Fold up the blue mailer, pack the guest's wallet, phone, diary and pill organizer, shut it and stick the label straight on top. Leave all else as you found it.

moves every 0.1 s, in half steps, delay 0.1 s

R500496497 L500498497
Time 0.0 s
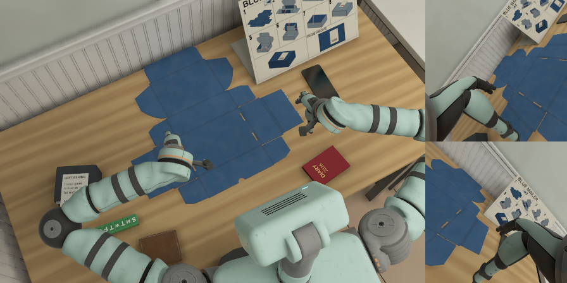C566 R563787399500600500474500597081t513490603i518589604m503590605e643745361 L473774364500600500526500403081t513510603i518411604m503411605e413742307

L493510514500502497500
L480532538500504494500
L470546551499506493500
L467550557501506492500
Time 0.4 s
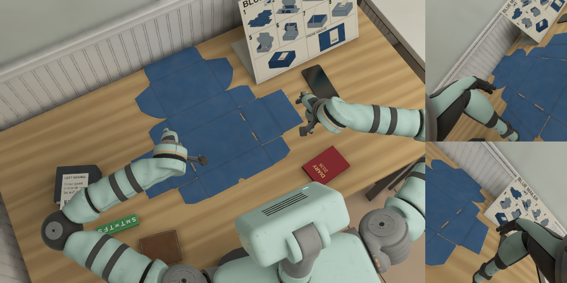C566 R563787399500600500474500597081t513490603i518589604m503590605e643745361 L471777368502600499524499403081t513510603i518411604m503410605e413747307

L467550557501506492500
L470548554501506492500
L478536539503504495500
R502498499 L490514516503502497500
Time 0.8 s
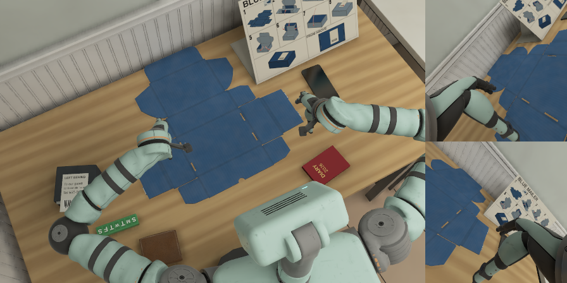C566 R563787399500600500474500597081t513490603i518589604m503590605e643745361 L464790382510600498519496402081t513510603i518411604m503410605e413758307

hold
hold
hold
hold
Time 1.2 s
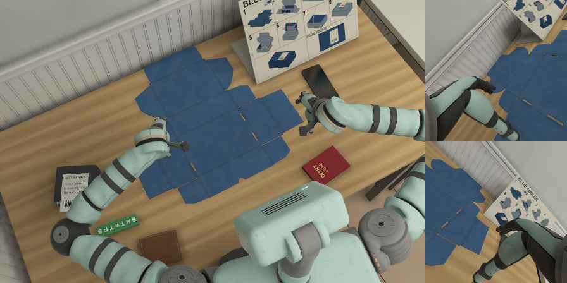C566 R563787399500600500474500597081t513490603i518589604m503590605e643745360 L463791383510599499519497402081t513510603i518411604m503410605e413761306

hold
L502494496
hold
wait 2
B498495506
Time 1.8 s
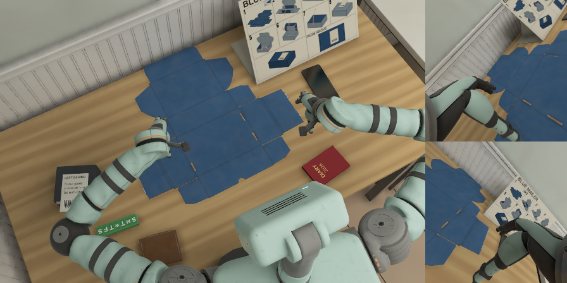C566 R563787399500600500474500597081t513490603i518589604m503590605e643745360 L463790383510599499519497402081t513510603i518411604m503410605e413760306

B493484520
L506494498 B487470537
B483460550
B481456555
